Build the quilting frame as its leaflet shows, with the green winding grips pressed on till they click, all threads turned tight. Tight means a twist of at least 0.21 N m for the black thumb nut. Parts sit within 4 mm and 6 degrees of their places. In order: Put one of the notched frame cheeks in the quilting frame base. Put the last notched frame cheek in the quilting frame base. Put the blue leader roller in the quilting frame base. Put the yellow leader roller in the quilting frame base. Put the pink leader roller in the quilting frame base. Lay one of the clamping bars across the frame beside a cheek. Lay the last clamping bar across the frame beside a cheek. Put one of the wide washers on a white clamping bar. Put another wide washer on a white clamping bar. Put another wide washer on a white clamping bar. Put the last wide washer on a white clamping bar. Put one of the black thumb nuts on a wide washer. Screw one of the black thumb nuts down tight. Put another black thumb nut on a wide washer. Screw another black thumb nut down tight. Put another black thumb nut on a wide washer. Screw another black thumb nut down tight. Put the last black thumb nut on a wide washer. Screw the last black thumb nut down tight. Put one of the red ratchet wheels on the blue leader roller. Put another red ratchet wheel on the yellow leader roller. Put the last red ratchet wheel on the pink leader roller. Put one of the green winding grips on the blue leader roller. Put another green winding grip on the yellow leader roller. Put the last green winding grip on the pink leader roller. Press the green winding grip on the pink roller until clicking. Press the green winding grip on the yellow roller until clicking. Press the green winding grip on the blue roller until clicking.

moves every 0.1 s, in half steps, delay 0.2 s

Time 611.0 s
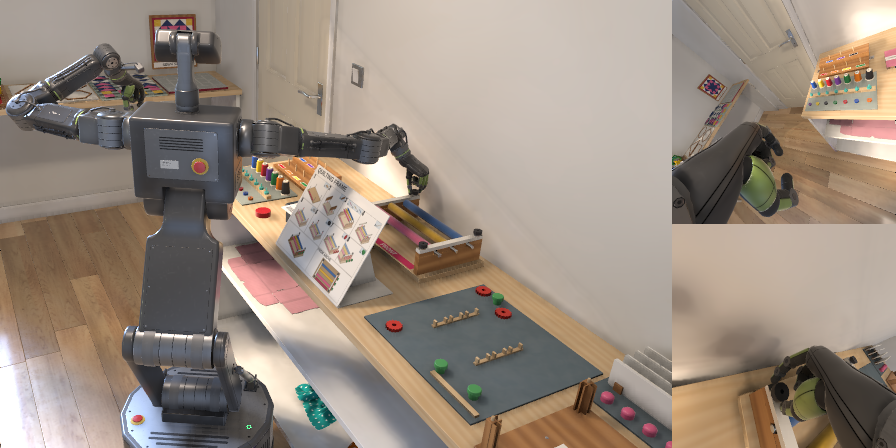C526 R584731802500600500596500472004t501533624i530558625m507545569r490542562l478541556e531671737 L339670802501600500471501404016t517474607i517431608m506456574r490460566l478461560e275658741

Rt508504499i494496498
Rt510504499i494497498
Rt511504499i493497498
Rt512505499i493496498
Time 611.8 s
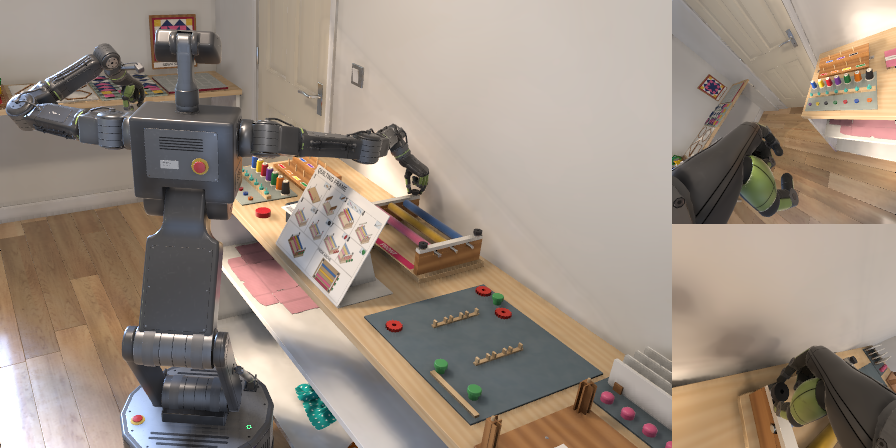C526 R584731801500600500596500472013t512527625i518564626m507545569r490542562l478541556e531671737 L339670802501600500471501404016t517474607i517431608m506456574r490460566l478461560e275658741

Rt503497500i499504500
Rt501497500
Rt494498500i505502500
Rt487502500i512499500
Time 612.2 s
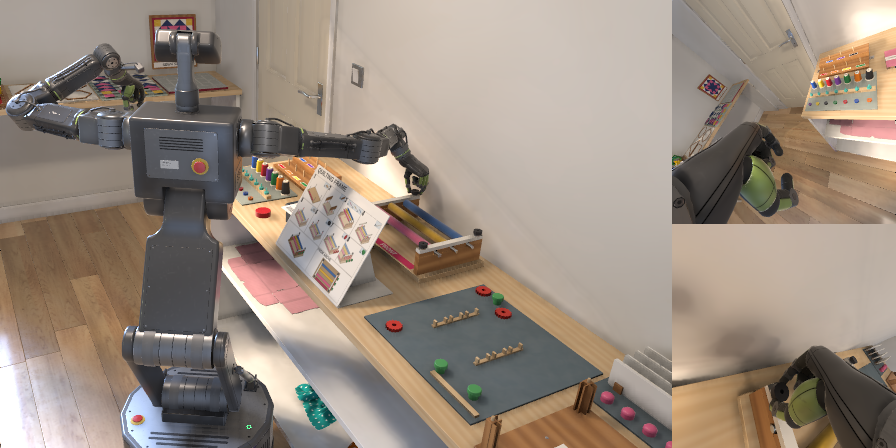C526 R584731801500600500596500472016t517525625i515566626m507545569r490542562l478541556e531671737 L339670802501600500471501404016t517474607i517431608m506456574r490460566l478461560e275658741

Rt483506500i515494500
Rt488508500i512493500
Rt495509499i504492499
Rt503509499i498492498
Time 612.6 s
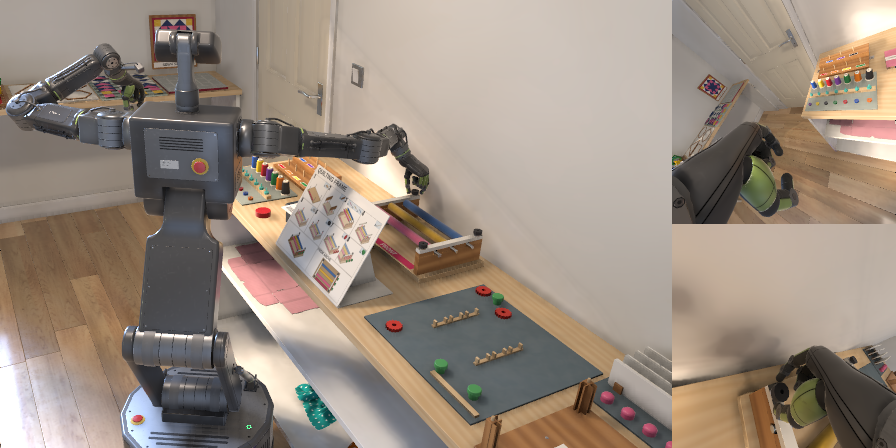C526 R584731801500600500596500472013t503527625i529564626m507545569r490542562l478541556e531671737 L339670802501600500471501404016t517474607i517431608m506456574r490460566l478461560e275658741

Rt506509499i495492498
Rt507506500
Rt507505500i496495499
Rt508504499i495496498
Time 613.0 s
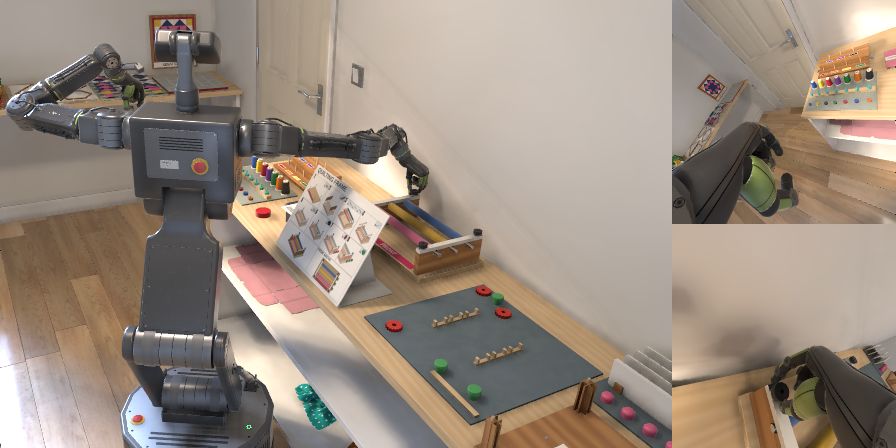C526 R584731802500600500596500472004t501533625i529558625m507545569r490542562l478541556e531671737 L339670802501600500471501404016t517474607i517431608m506456574r490460566l478461560e275658741

Rt509504499i494497498
Rt511504499i493497498
Rt512504499i493496499
Rt512506498i493495498
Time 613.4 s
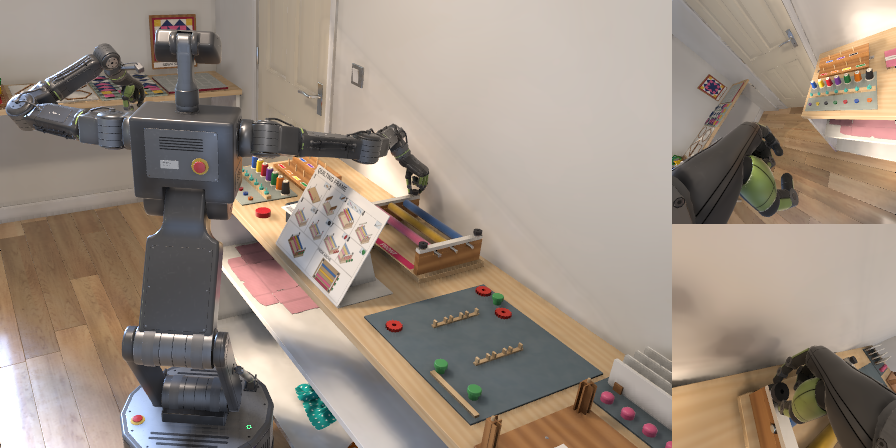C526 R584731802500600500596500472009t504529624i525561625m506545569r490542562l478541556e531671737 L339670802501600500471501404016t517474607i517431608m506456574r490460566l478461560e275658741

Rt511507498i494494498
Rt509508498
Rt505501500i497501500
Rt503498500i498504500
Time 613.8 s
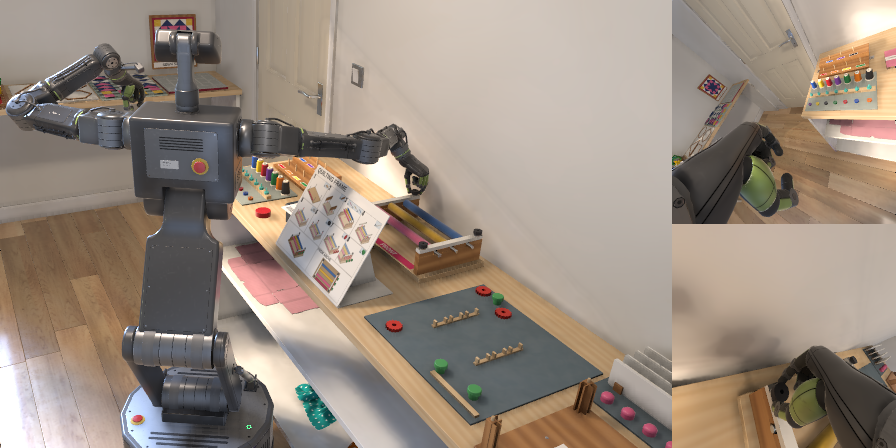C526 R584731801500600500596500472013t514526625i516564626m507545569r490542562l478541556e531671737 L339670802501600500471501404016t517474607i517431608m506456574r490460566l478461560e275658741

Rt502497500i499504500
Rt497498500i503503500
Rt490500500i510500500
Rt484505500i515496500
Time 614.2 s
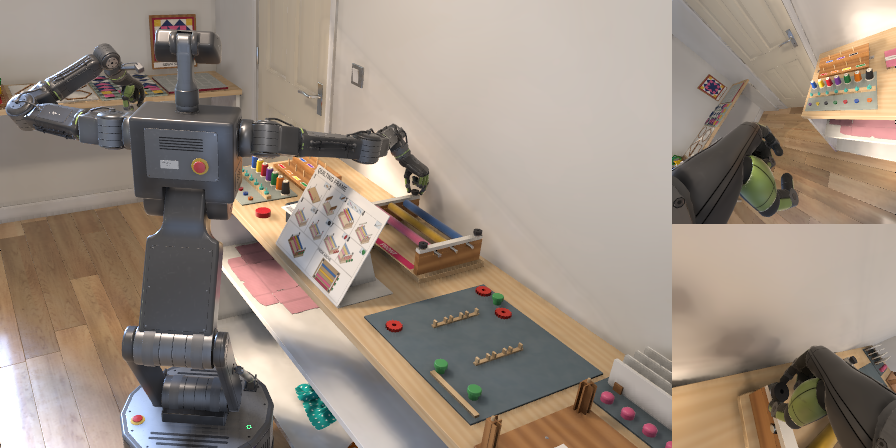C526 R584731801500600500596500472018t517524625i515568626m507545569r490542562l478541556e531671737 L339670802501600500471501404016t517474607i517431608m506456574r490460566l478461560e275658741

Rt485508500i514493500
Rt492508499i507492499
Rt500509499i500492499
Rt505509499i495491498
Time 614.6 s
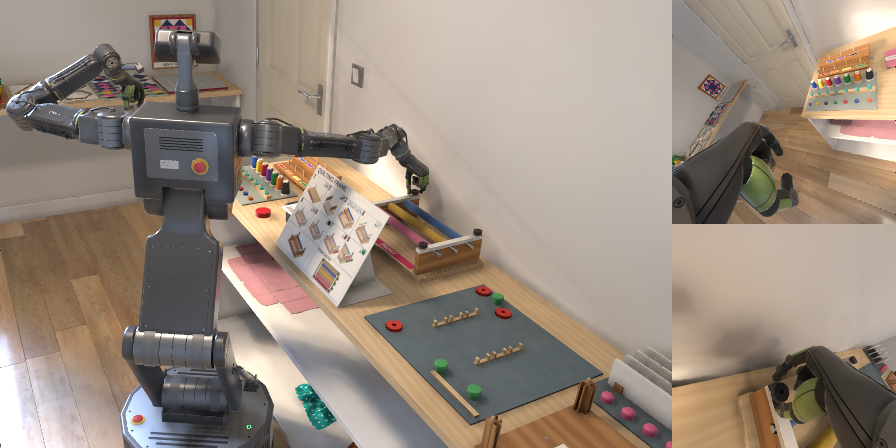C526 R584731801500600500596500472009t499530625i532562626m507545569r490542562l478541556e531671737 L339670802501600500471501404016t517474607i517431608m506456574r490460566l478461560e275658741

Rt507506500
Rt507505500i496495499
Rt508504500i496496499
Rt509504499i495496498
Rt510503499i493497498
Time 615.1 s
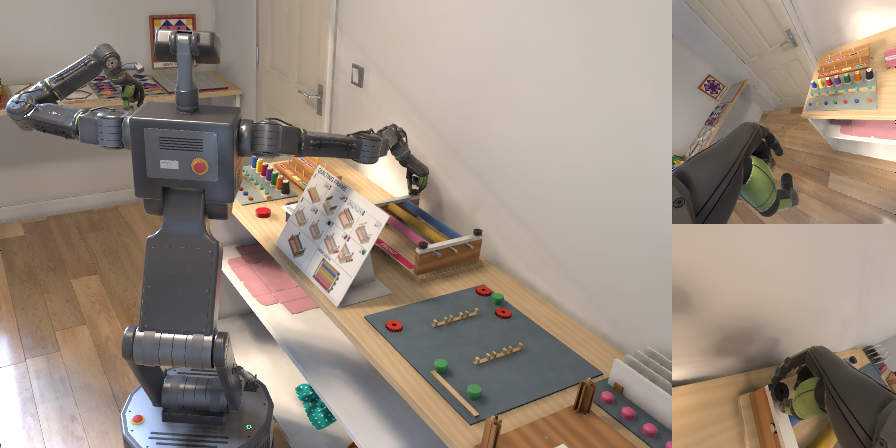C526 R584731801500600500596500472004t501532625i529558626m507545569r490542562l478541556e531671737 L339670802501600500471501404016t517474607i517431608m506456574r490460566l478461560e275658741

Rt511504499i492497498
Rt512505498i492496498
Rt512507498i494495498
Ri496494498
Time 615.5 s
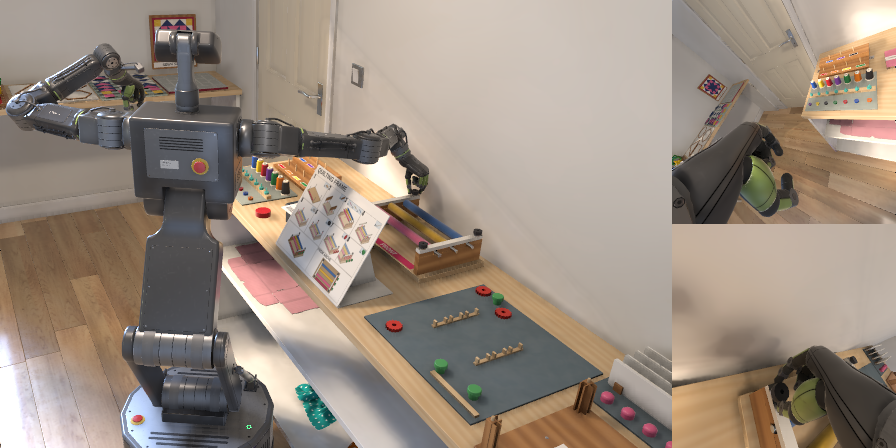C526 R584731802500600500596500472011t507528625i522562626m506545569r490542562l478541556e531671737 L339670802501600500471501404016t517474607i517431608m506456574r490460566l478461560e275658741

Rt506501500i497500500
Rt504499500i498502500
Rt503497500i499504500
Rt500497499i501503499
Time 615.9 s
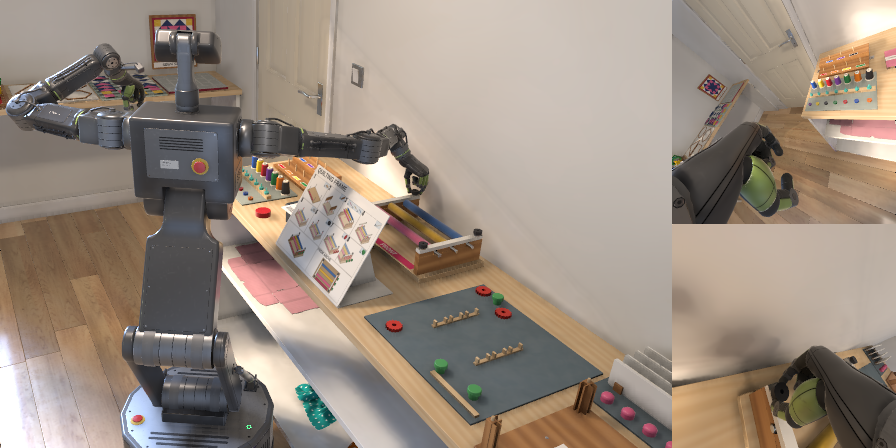C526 R584731801500600500596500472014t515526625i516565626m507545569r490542562l478541556e531671737 L339670802501600500471501404016t517474607i517431608m506456574r490460566l478461560e275658741

Rt493499500i507502500
Rt486503500i513497500
Rt483507500i515493500
Rt489508500i510492500
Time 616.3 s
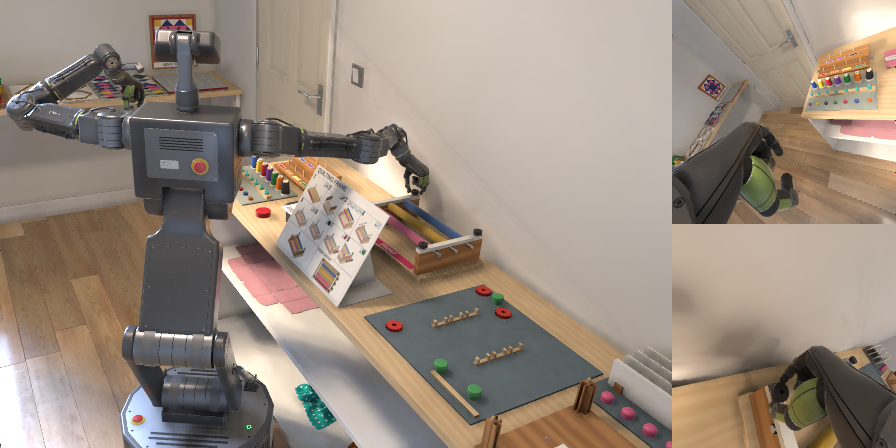C526 R584731801500600500596500472018t513523624i519568625m507545569r490542562l478541556e531671737 L339670802501600500471501404016t517474607i517431608m506456574r490460566l478461560e275658741

Rt497508499i502492499
Rt504509500i496492499
Rt507508499i495492498
Rt507506500i496495499
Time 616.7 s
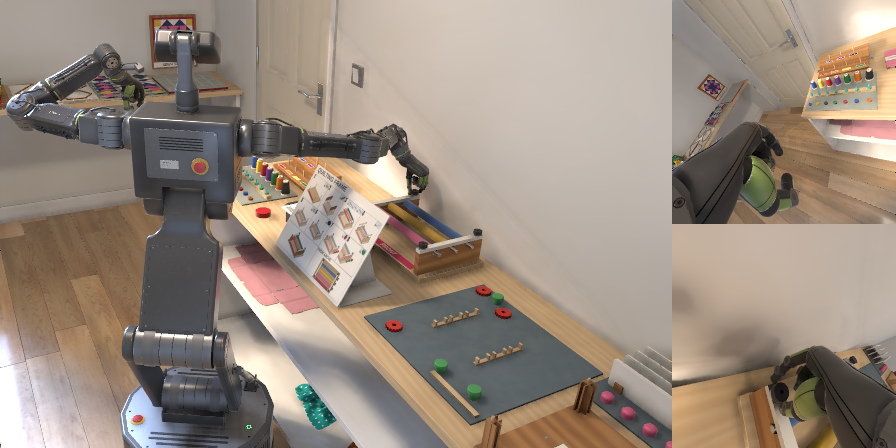C526 R584731801500600500596500472005t500532624i531559625m507545569r490542562l478541556e531671737 L339670802501600500471501404016t517474607i517431608m506456574r490460566l478461560e275658741

Rt507505499i496496498
Rt508504499i495496498
Rt509503499i494497498
Rt511504499i493497498
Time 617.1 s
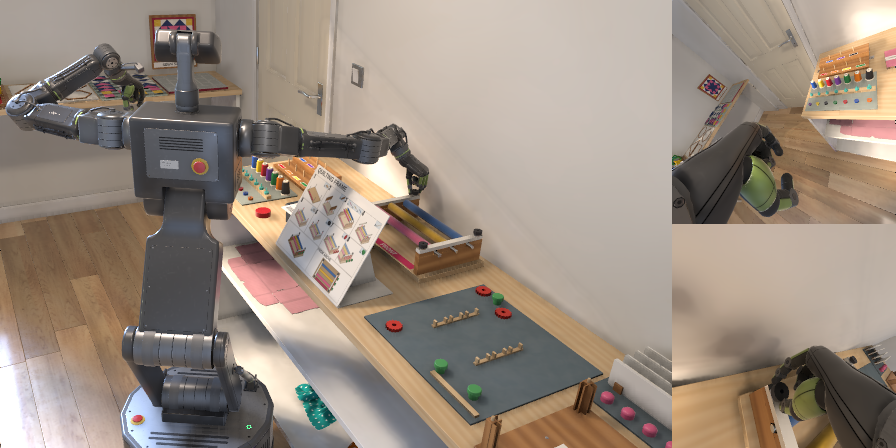C526 R584731802500600500596500472005t502532624i527559625m507545569r490542562l478541556e531671737 L339670802501600500471501404016t517474607i517431608m506456574r490460566l478461560e275658741

Rt512504499i493496498
Rt512506498i493495498
Rt511507498i495494498
Rt509508498
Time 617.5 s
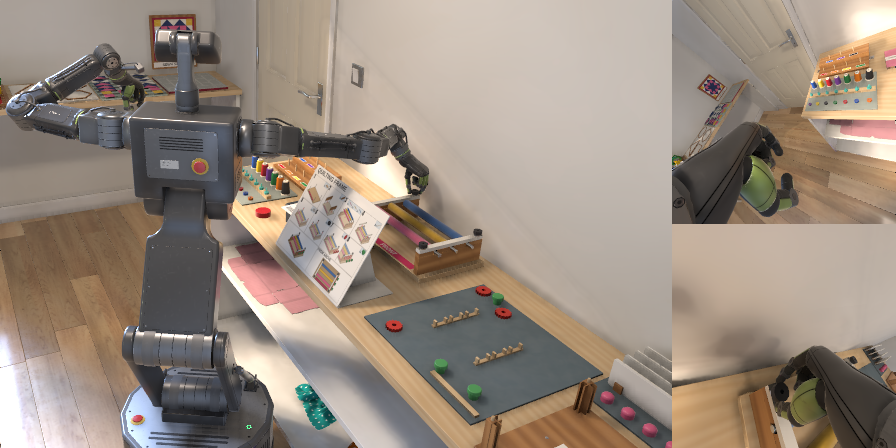C526 R584731801500600500596500472012t510527625i519563626m507545569r490542562l478541556e531671737 L339670802501600500471501404016t517474607i517431608m506456574r490460566l478461560e275658741

Rt505500500i498501500
Rt503497500i498504500
Rt501497500i499504500
Rt495498500i504503500
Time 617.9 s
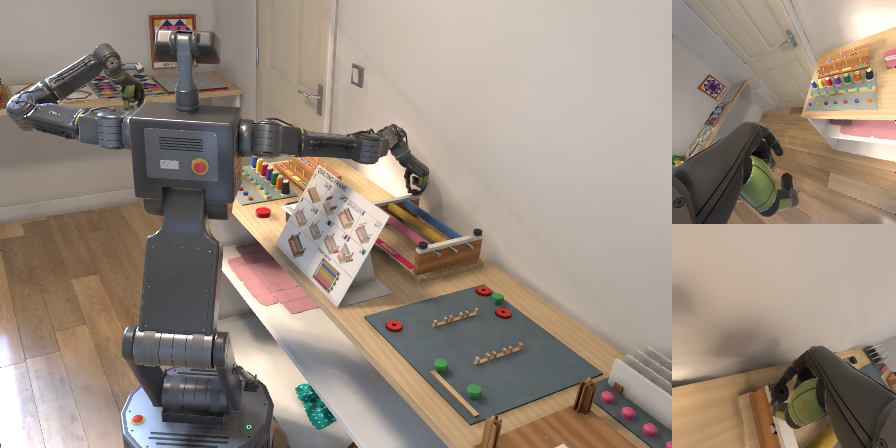C526 R584731801500600500596500472015t517525625i515565626m507545569r490542562l478541556e531671737 L339670802501600500471501404016t517474607i517431608m506456574r490460566l478461560e275658741

Rt488501500i511499500
Rt483506500i515495500
Rt486508500i513493500
Rt494509499i506492499
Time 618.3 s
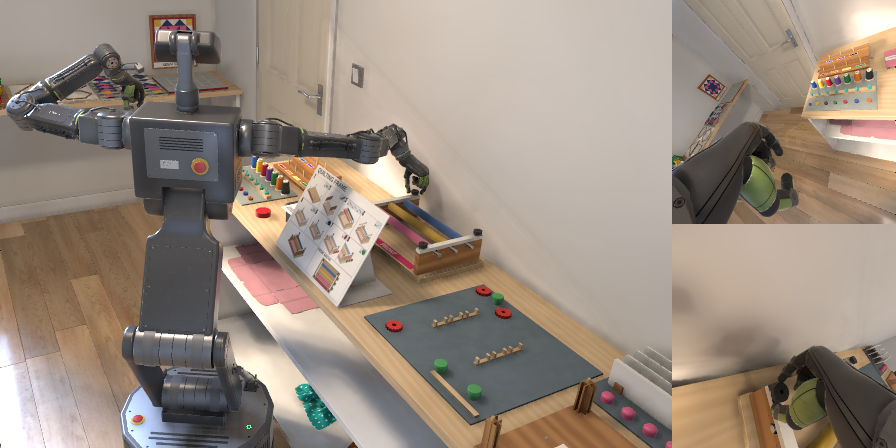C526 R584731801500600500596500472016t506525625i525566626m507545569r490542562l478541556e531671737 L339670802501600500471501404016t517474607i517431608m506456574r490460566l478461560e275658741

Rt502509499i499492499
Rt506509499i495491498
Rt507506500i495494499
Rt507505500
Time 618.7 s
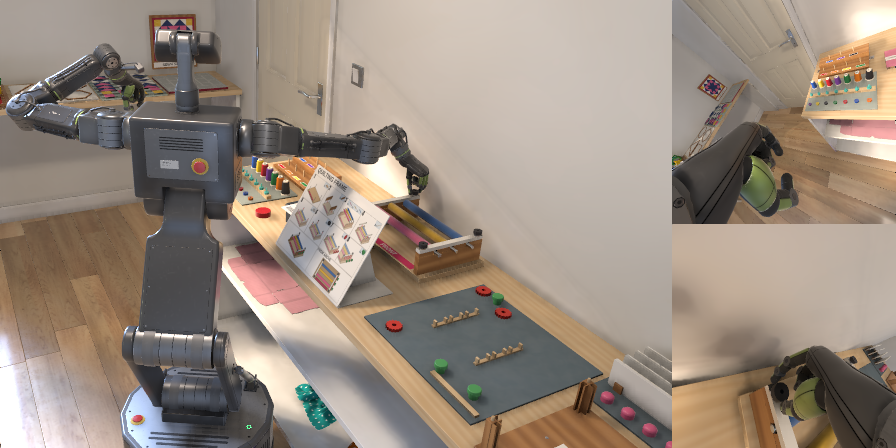C526 R584731802500600500596500472004t500533624i530558625m507545569r490542562l478541556e531671737 L339670802501600500471501404016t517474607i517431608m506456574r490460566l478461560e275658741

Rt508504500i495496499
Rt509503499i494497498
Rt510503499i493497498
Rt512504499i493496498
R498498498t512505499i493495498
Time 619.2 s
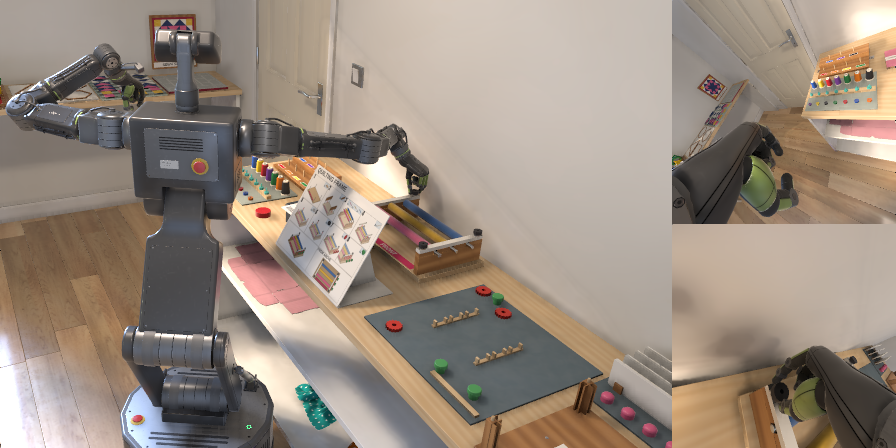C526 R584731802500600500596500472008t503530624i526560626m506545569r490542562l478541556e531671737 L339670802501600500471501404016t517474607i517431608m506456574r490460566l478461560e275658741

Rt512507498i494494498
Rt510508498i496494498
Rt506501500i497500500
Rt503499500i498503500
